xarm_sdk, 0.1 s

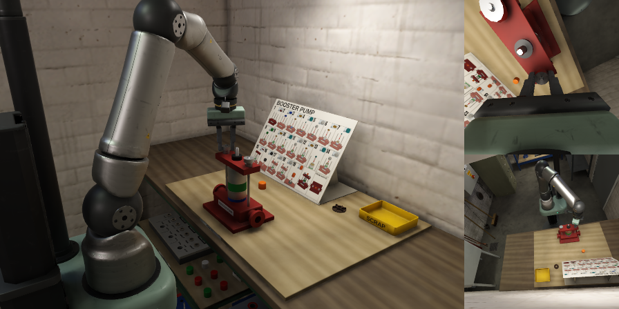R 446 239 220, 0 0 -100, -90 43 0, 27. Base. Camera -92 -689 597, 48 80 -35, 85 -52 -1
arm.set_servo_cartesian([445.7, 238.8, 219.7, -180.0, -0.1, -115.5])
arm.set_gripper_position(209)
base.move(0.0, 0.0, 0.0)

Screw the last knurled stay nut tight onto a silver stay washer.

arm.set_servo_cartesian([445.6, 238.7, 219.8, -180.0, -0.1, -116.5])
arm.set_gripper_position(0)
